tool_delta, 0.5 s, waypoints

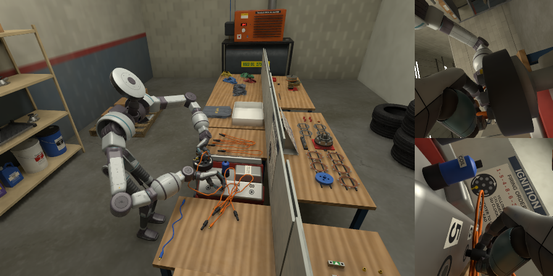R 53 1067 1114, 64 65 -41, 76 -45 48, 10, tips 20 39 154, 34 72 156, 10 67 154. L -36 985 1356, 53 16 -83, 79 24 56, 3, tips 13 -51 151, 37 -72 155, 7 -77 157. Base. Camera 1148, -2 52 85, 100 4 0

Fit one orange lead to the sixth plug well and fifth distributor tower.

R515497509501502499490t506543481i495476490m498482490 L505503503499501501497t514457475i491527488m500531483 B500500501
